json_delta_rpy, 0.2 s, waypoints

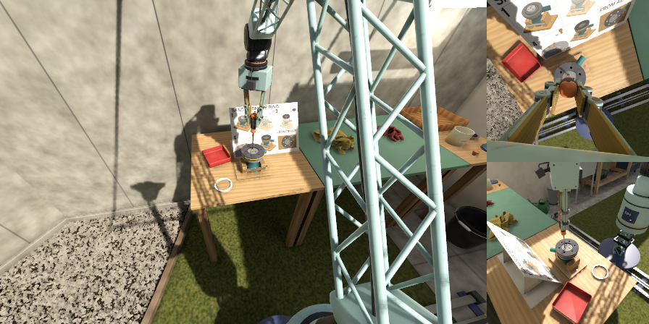R 850 -4 311, 1 0 -100, -53 -85 -1, 31. Base. Camera 61 195 778, 73 -14 -67, -19 -98 0

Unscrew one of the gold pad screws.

{"arm": {"position": {"x": 0.7, "y": -0.1, "z": -2.1}, "rotation": {"roll": 0.1, "pitch": 0.7, "yaw": 55.6}, "grip": 0.13}, "base": {"forward": 0.0, "left": -0.5, "turn_left": 0.0}}
